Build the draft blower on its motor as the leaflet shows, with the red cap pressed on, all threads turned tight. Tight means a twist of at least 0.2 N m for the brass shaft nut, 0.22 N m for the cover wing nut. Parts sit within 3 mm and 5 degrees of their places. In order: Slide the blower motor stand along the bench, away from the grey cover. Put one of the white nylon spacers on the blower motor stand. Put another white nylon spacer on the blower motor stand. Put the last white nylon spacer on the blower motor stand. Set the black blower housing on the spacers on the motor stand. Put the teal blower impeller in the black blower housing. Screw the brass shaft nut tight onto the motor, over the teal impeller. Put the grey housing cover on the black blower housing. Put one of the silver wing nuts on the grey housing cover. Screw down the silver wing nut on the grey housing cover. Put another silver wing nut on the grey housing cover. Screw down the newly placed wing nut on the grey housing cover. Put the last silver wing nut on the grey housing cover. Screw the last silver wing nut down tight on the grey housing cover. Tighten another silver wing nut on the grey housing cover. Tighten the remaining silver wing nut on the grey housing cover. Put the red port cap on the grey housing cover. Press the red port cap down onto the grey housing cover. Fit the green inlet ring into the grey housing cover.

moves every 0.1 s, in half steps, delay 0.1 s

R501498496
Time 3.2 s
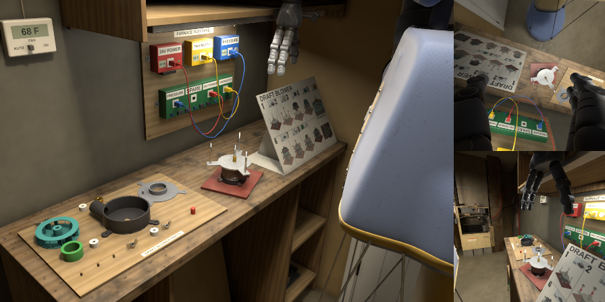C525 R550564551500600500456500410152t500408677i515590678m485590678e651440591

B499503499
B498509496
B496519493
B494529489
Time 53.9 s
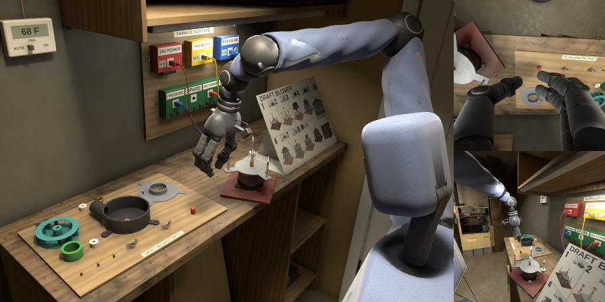C525 R495624487482598509436495423026t500475676i515524678m485523678e617534514

R440522460497484500500e440506501
R436520469497482500500e438506500
R430520474499482502500
R422520481499482502500
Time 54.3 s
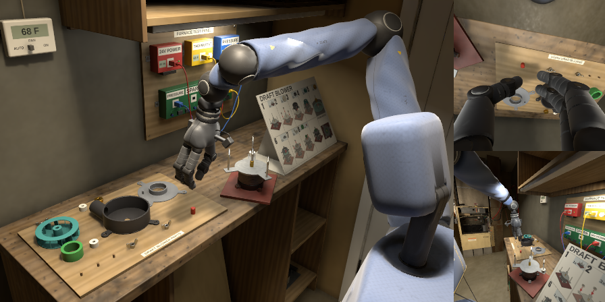C525 R482629479482598505446495416026t500475676i515524678m485523678e603533512

R416520487500482500500
R410520492500480500500e421512490
R402520496499478502500e421512487
R394520503499478502500e413518487
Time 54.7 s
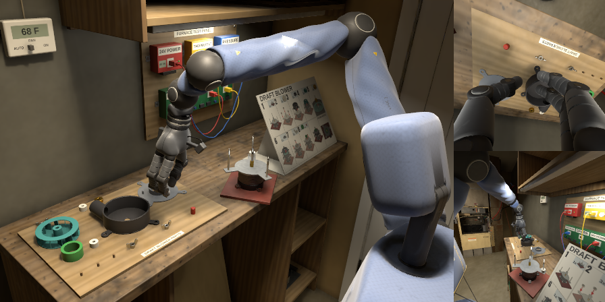C525 R463634477482598502458494409026t500475676i515524678m485523678e586535510

R388520508500478503500e408522484
R381522511500478503500e405524479
R380520513500478503500e403528475
R380520517500480503500e401532471
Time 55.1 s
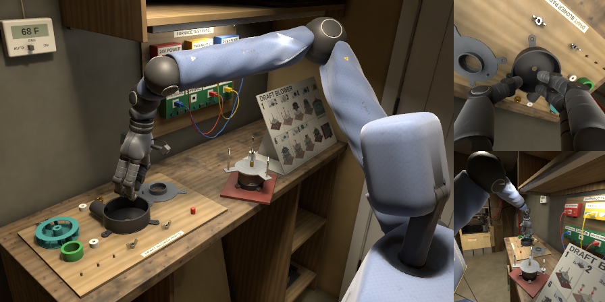C525 R438639479483598498474493404026t500475676i515524678m485523678e565538504

R378518519501482506500e401534466
R382516521501484506500e402536462
R390514520502486504500
R413510514502490504500
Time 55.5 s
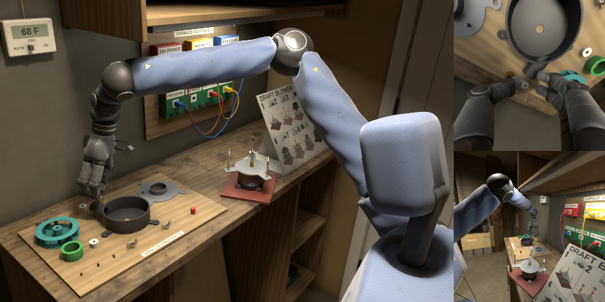C525 R412644483482598495488493401026t500475676i515524678m485523678e543545496

R443506511500494503500
R473498507
R492498501
hold
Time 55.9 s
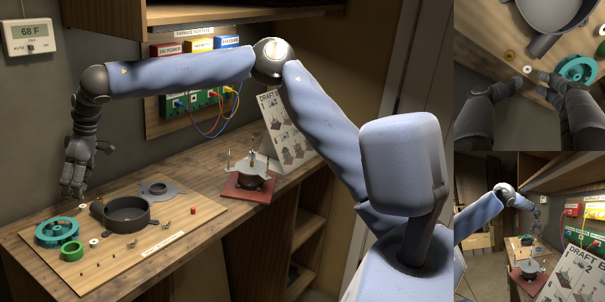C525 R401645485482598494492492401026t500475676i515524678m485523678e532550490

hold
R501512498
R500528500
R500538500
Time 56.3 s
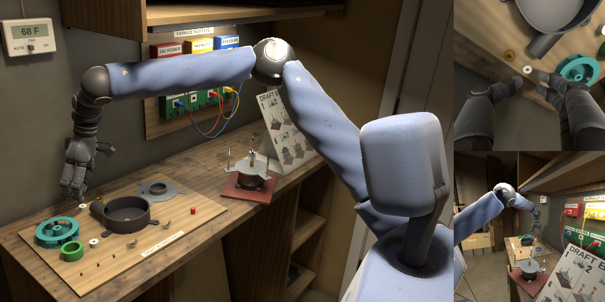C525 R401647485481598494492493401026t500475676i515524678m485523678e532550491

R501538498
R502532497
R500522497
R500510497
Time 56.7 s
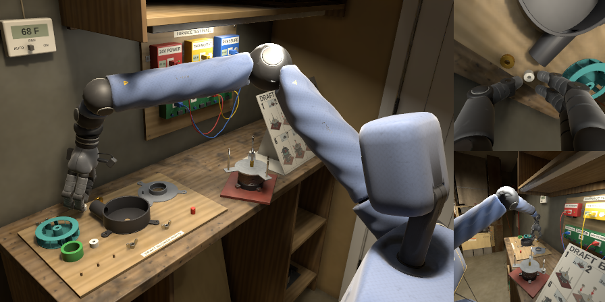C525 R401655486481598494492492401026t500475676i515524678m485523678e531554494

hold
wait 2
Rt500504500i500495499m500496500
Ri500494499m500495500
Rt500504500i500494500m500495500
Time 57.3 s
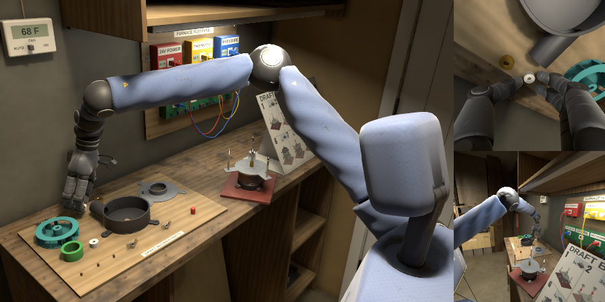C525 R401656486481598494492493401024t500476676i515523678m485523678e531555495

Rt500504500i500495500m500495500
Rt500504500i500496500m500496500
Rt500501499i500499499m500499499
Rt500503498i500497498m500498499
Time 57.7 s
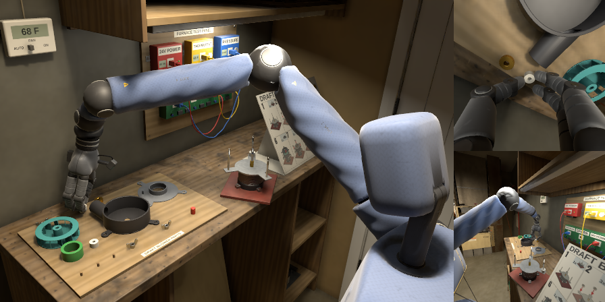C525 R401656486481598494492493401015t500480677i515518678m485517678e531555495

Rt500506497i500494497m500497498
R501496496i500494498
R502478497m500497499e498490489
R503458500
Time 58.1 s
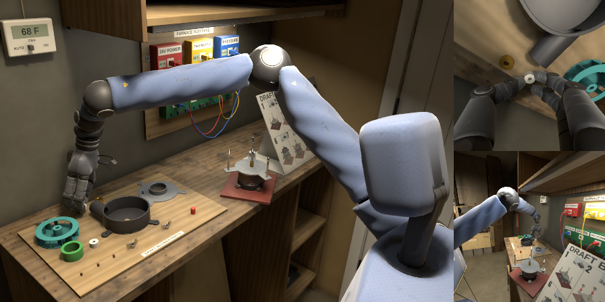C525 R401656486481598494492492401012t500481675i515518678m485514676e531555495

R510446503502502501500
R521450505i500493498
R536456511500504500500
R552464517500504500500
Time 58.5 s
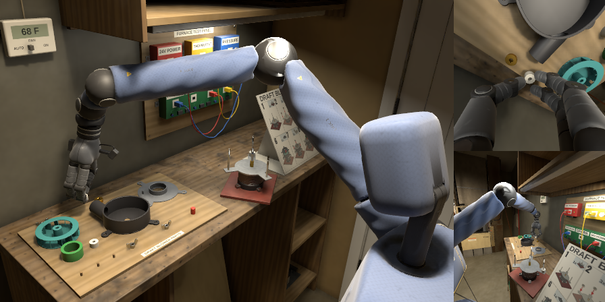C525 R404647487480598495491493401011t500482675i515518678m485512676e534550493

R574474524501506498500
R595482526500508497500e579478541
R612492526498510499500e598480553
R623498527500510500500
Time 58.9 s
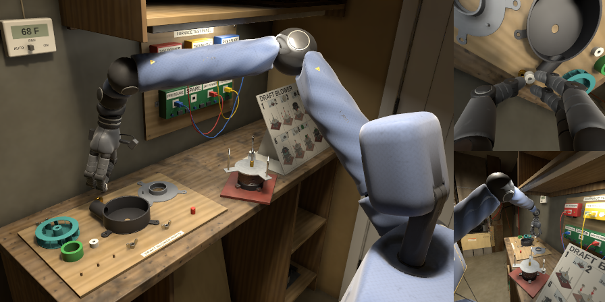C525 R419641492480598496486493401011t500482675i515518678m485512676e549544500

R633500524501512498500
R633498521500514497500
R628492518500514497500e611494540
R625486518500512497500e613492532
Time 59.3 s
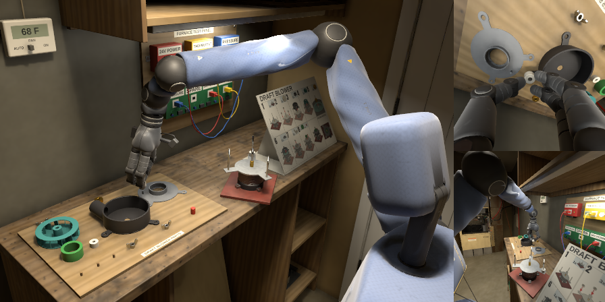C525 R446641498479598498477493403011t500482675i515518678m485512676e575542513

R616478519500512497500e607494525
R606472524500510497500e599498519
R597466530500510497500e592498512
R590460535500510497500e589504512
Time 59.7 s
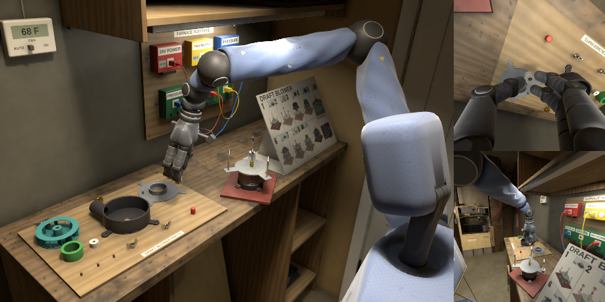C525 R472638503479598500469493405011t500482675i515518678m485512676e600540519

R586454542500510497500e580522525
R580450550500508497500e574524524
R577446558500508497500e571510507
R570442560500508497500e567502496
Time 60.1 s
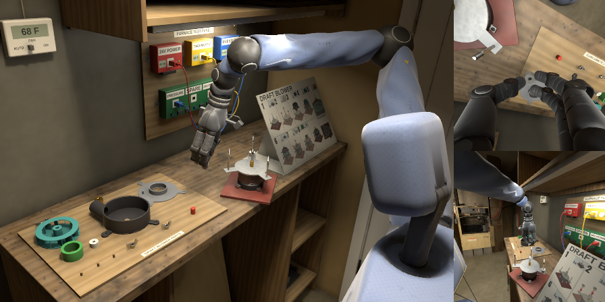C525 R491629512479598501462492408011t500482675i515518678m485512676e619543523

R556450550501506498500e549498493
R536466538e531498495
R518480520
hold
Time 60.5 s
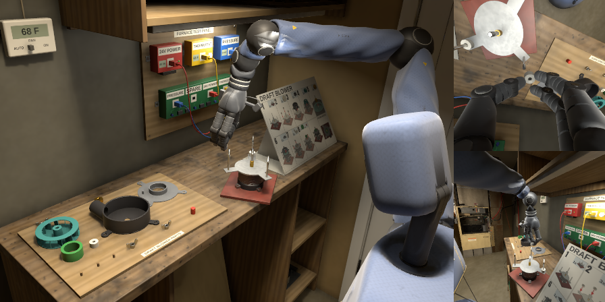C525 R503619523479598501459492409011t500482675i515518678m485512676e631544522

R501496498
R501498498501502498500
hold
R501498496
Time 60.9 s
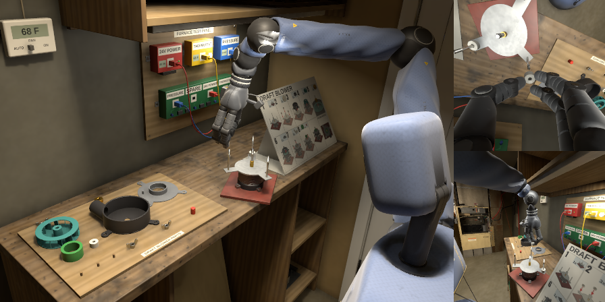C525 R504619524480598502458493409011t500482675i515518678m485512676e631543521

R510502493
R519506491
R516510492
R506514495
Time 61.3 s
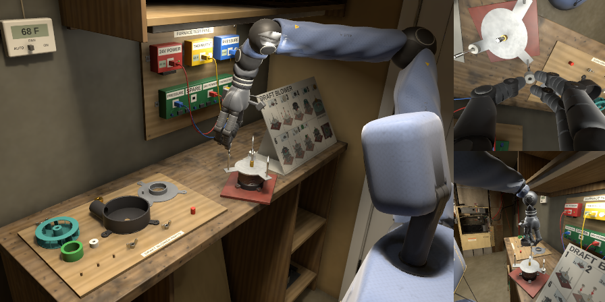C525 R506620524480598502458493410011t500482675i515518678m485512676e633544522

R500516497
R500520497
R501534498
R501548498e505524521
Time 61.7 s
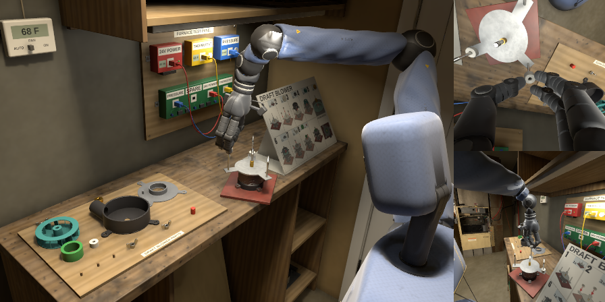C525 R507624523480598502458493410011t500482675i515518678m485512676e634546524

R501554498e503526520
R500552497e502526521
R500540497e502524518
R500524497t500504499i500492497e502516514
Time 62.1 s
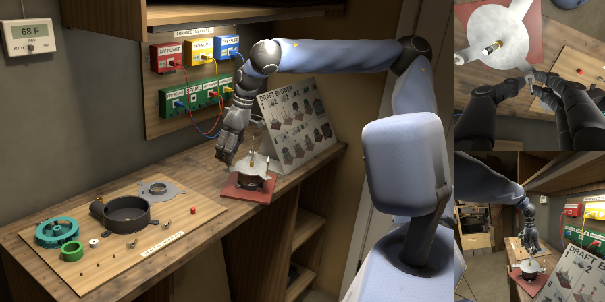C525 R507635524480598502458493410011t500482675i515518678m485512676e634551528

R502512497e504512508
hold
Rt500505499
hold
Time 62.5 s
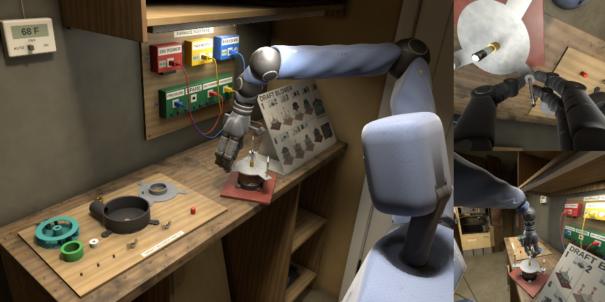C525 R507639523480598502458493410011t500481676i515518677m485512676e634552529

Rt500504499i500494498
R500496497t500501499i500498499
R500490497t500499500i500501500m500501500
R500470497t500498500i500502500m500502500
R500448497t500498500m500503500
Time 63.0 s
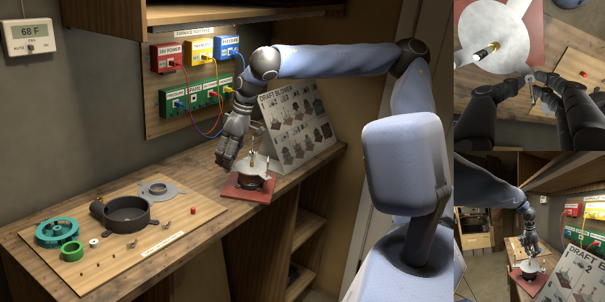C525 R507638524480598502458493410012t500481676i515519678m485512676e634552529

R501426496e504472478
R499418494t500498500i500501500m500505501e503466472
R497430493m500506501e497472476
R494454488500498500500i500501500m500505501
